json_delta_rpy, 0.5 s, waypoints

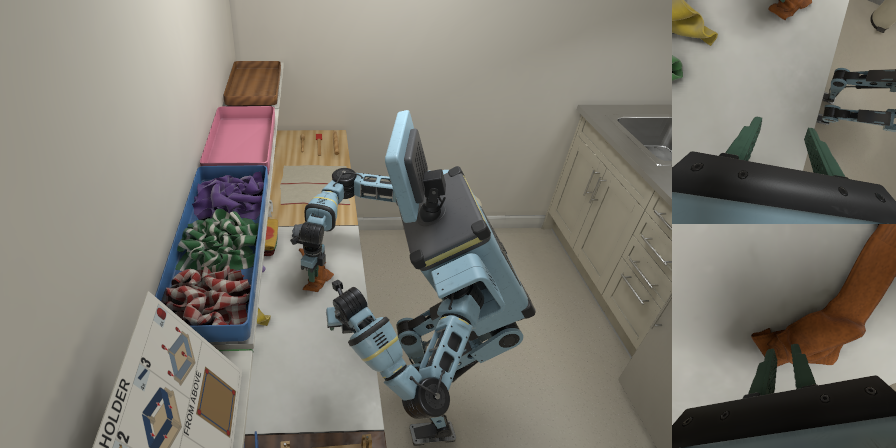R 518 -90 46, -1 1 -100, -43 -90 0, 21. L 430 271 191, 3 -42 -91, -100 -8 0, 60. Base. Camera 518 1239 1348, -5 -78 -62, -100 5 2

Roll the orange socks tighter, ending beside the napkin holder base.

{"right": {"position": {"x": 0.1, "y": 0.1, "z": 8.5}, "grip": 0.48}, "base": {"forward": -0.1, "left": 0.1, "turn_left": 0.0}}
